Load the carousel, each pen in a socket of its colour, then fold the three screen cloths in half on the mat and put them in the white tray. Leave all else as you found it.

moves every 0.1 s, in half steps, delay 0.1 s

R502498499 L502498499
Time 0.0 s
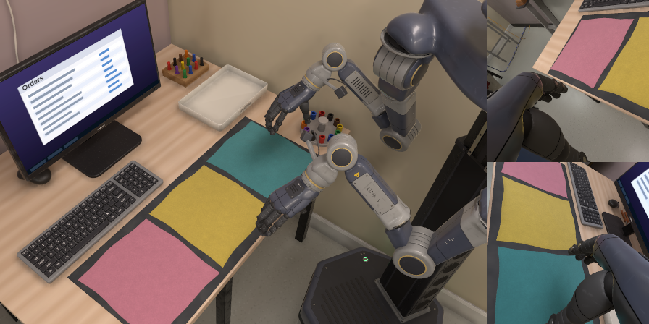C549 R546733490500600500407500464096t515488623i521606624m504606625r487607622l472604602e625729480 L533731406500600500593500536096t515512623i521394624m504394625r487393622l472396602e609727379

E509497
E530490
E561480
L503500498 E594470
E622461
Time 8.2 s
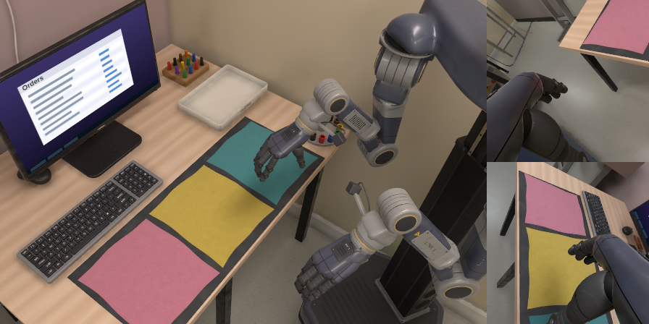C549 R535728439500600500407500464096t515488623i521606624m504606625r487607622l472604602e607734469 L553727363500600500593500536096t515512623i521394624m504394625r487393622l472396602e629733368

R487490429 L530494439
R489490429 L530494441
R489492431 L530494441
R487492437 L526494445
R491494455 L520496462
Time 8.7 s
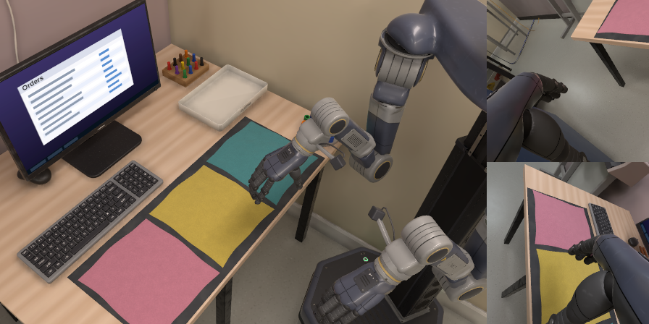C549 R531726419500600500407500464096t515488623i521606624m504606625r487607622l472604602e599733454 L561726346500600500593500536096t515512623i521394624m504394625r487393622l472396602e632734368

R495496472 L514496476
R499498488 L507498491
L504498498
hold
hold
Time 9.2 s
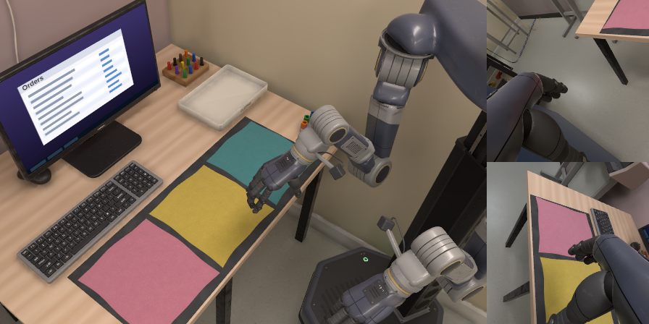C549 R530725414500600500407500464096t515488623i521606624m504606625r487607622l472604602e597732449 L563725341500600500593500536096t515512623i521394624m504394625r487393622l472396602e632734367

L500500502
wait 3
R502498502
hold
hold
R502500502
B500500498
B501502491
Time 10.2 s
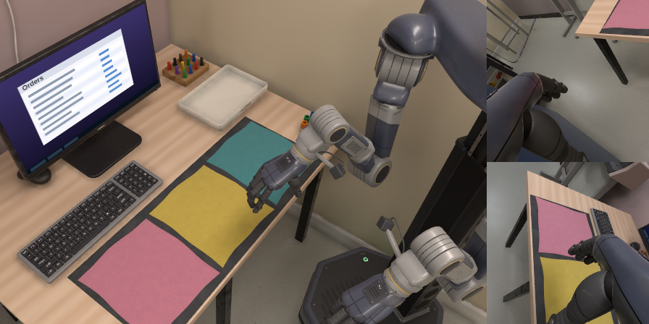C549 R530725414500600500407500465096t515488623i521606624m504606625r487607622l472604602e597732450 L563726341500600500593500536096t515512623i521394624m504394625r487393622l472396602e632734367

B503504482
B505505473
B507506464
B508508455
B509510447
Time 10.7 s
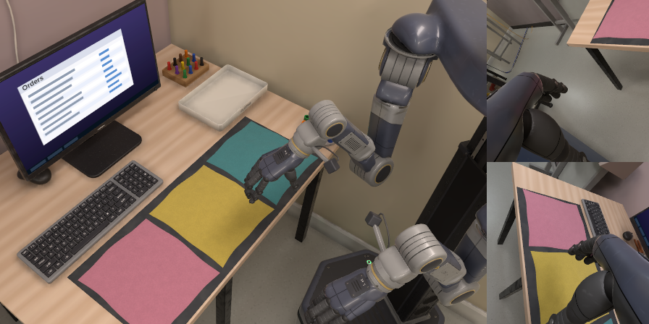C549 R528725422500600500404500474096t515488623i521606624m504606625r487607622l472604602e598732450 L554726346500600500596500527096t515512623i521394624m504394625r487393622l472396602e626734365

B510511441
B512512435
B513513429
B513513425
B513514423
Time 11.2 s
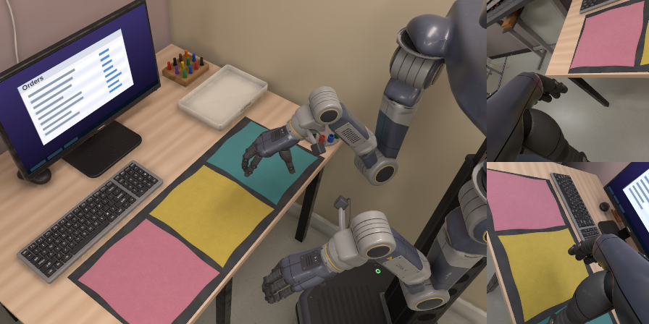C549 R527725443500600500400500501096t515488623i521606624m504606625r487607622l472604602e602732451 L531726363500600500600500499096t515512623i521394624m504394625r487393622l472396602e605734362

B514514421
B515514420
B514514421
B514514423
L503498500 B513514425
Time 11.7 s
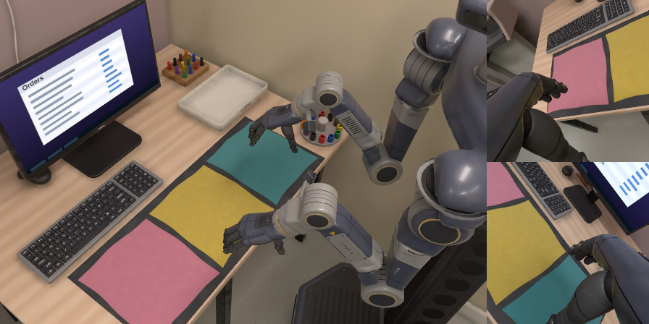C549 R533725466500600500405500531096t515488623i521606624m504606625r487607622l472604602e607732451 L512726388500600500595500469096t515512623i521394624m504394625r487393622l472396602e583734365

B513513429
B512512434
B511510441
B509509447
B507508455
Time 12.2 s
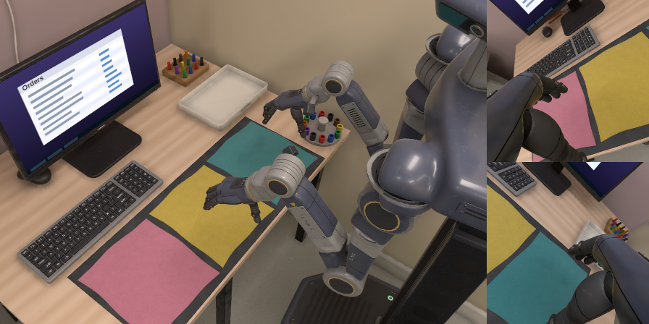C549 R541725481500600500414500551096t515488623i521606624m504606625r487607622l472604602e610732450 L504726410500600500586500449096t515512623i521394624m504394625r487393622l472396602e569734371

B506507463
B505506472
B503504481
B502502490
hold
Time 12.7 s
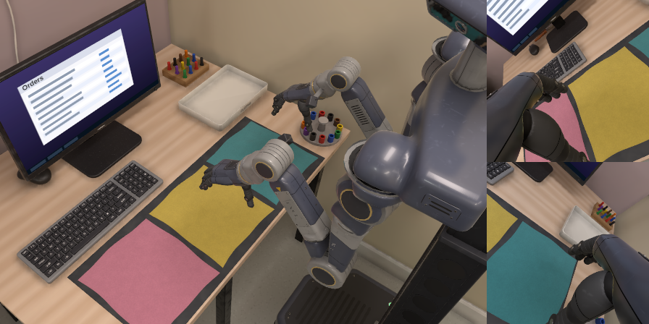C549 R546725488500600500421500561096t515488623i521606624m504606625r487607622l472604602e612732449 L502726421500600500579500439096t515512623i521394624m504394625r487393622l472396602e560734377

hold
hold
E498501
E485504
E460509
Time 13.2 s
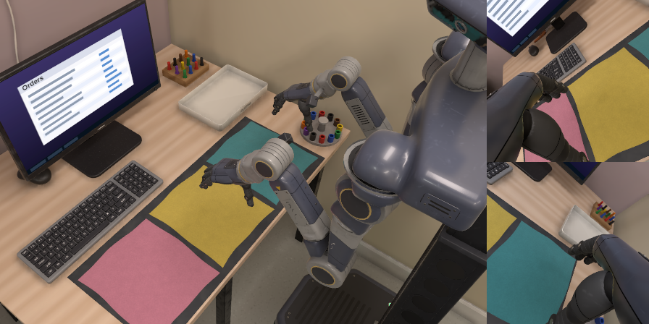C549 R547725488500600500421500561096t515488623i521606624m504606625r487607622l472604602e612732449 L502725421500600500579500439096t515512623i521394624m504394625r487393622l472396602e560734377

E429516
E399523
E373529
E354533
E343535
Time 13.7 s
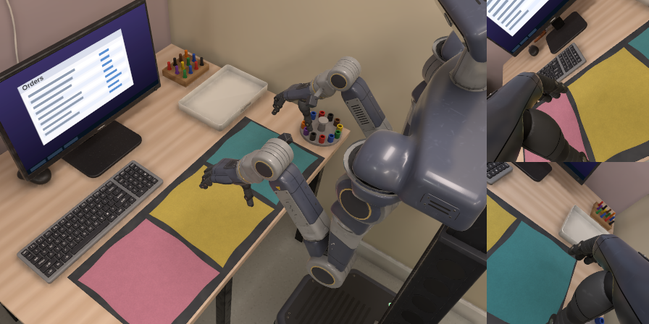C549 R546725488500600500421500561096t515488623i521606624m504606625r487607622l472604602e612732449 L502725421500600500579500439096t515512623i521394624m504394625r487393622l472396602e560734377

E341536
E348534
E363531
E385526
E414520
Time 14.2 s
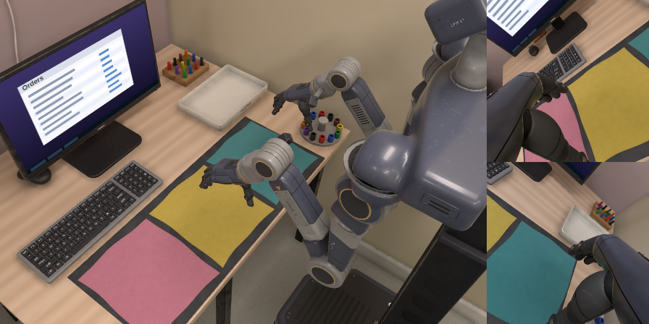C549 R547725488500600500421500561096t515488623i521606624m504606625r487607622l472604602e612732449 L502725421500600500579500439096t515512623i521394624m504394625r487393622l472396602e560734377

E447512
hold
hold
hold
hold
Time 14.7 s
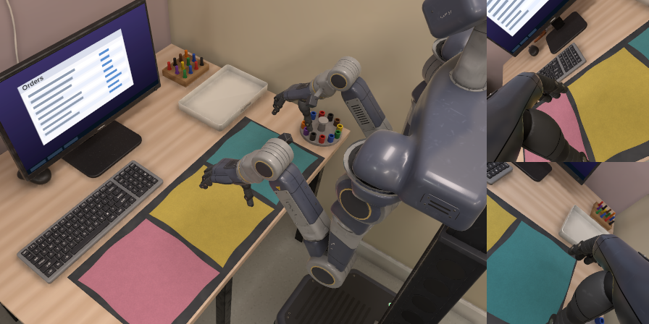C549 R546725488500600500421500561096t515488623i521606624m504606625r487607622l472604602e612732449 L502725421500600500579500439096t515512623i521394624m504394625r487393622l472396602e560734377

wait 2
E501501
E515510
E541527
E571547
E588558
E584556
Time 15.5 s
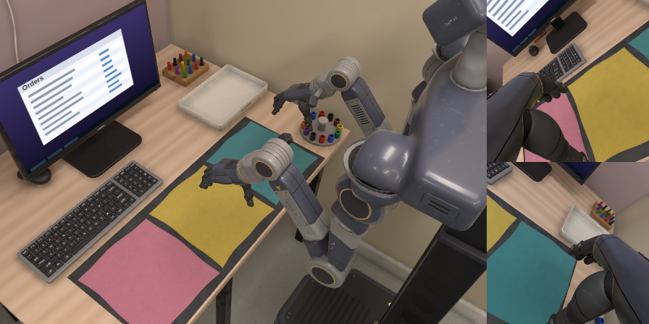C549 R547725488500600500421500561096t515488623i521606624m504606625r487607622l472604602e612732449 L502725421500600500579500439096t515512623i521394624m504394625r487393622l472396602e560734377

E559539
hold
hold
hold
hold
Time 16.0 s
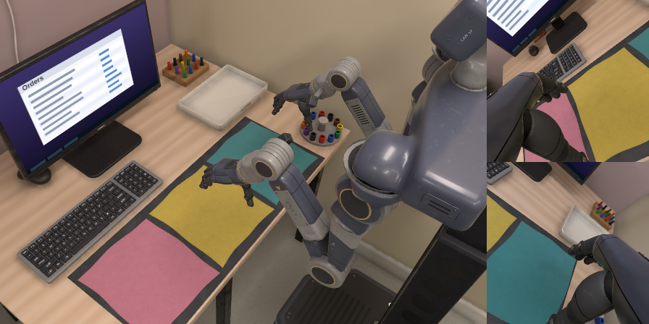C549 R546725488500600500421500561096t515488623i521606624m504606625r487607622l472604602e612732449 L502725421500600500579500439096t515512623i521394624m504394625r487393622l472396602e560734377

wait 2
R511500504r500499500 L506498501
R524502509t500502501i500498501m500497500r500497500l500498501 L508498501
R543504520t500507502i500496501m500498500 L514498505
R557506529t500503501i500497501m500497500r500497500 L519498508
R565506533t500507502i500496501m500498500r500498500l500498501 L522496509
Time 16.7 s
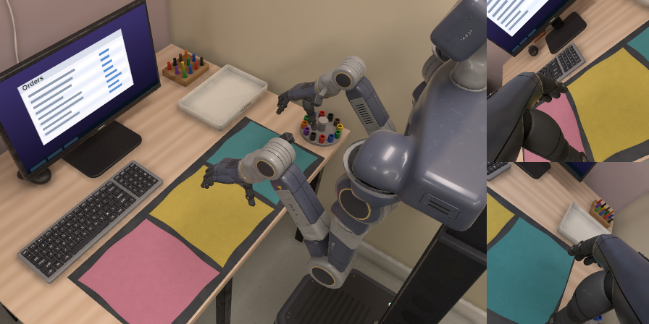C549 R553726491500600500421500561096t515492624i521602625m504604625r488604622l472602603e618733451 L503725422500600500580500439096t515512623i521394624m504394625r487393622l472396602e561734376

R568508533t500514503i500492502m500495501r500496500l500497502 L522496509
R570508532t500502500i500498500m500499500l500498501 L522498509
R569508531t500508501i500496501m500497500r500496500l500497502 L523498507
R567510529t500494498i500501499r500497500l500499501 L522498506
R566512527t500499500m500499500r500496500l500498501 L520498507
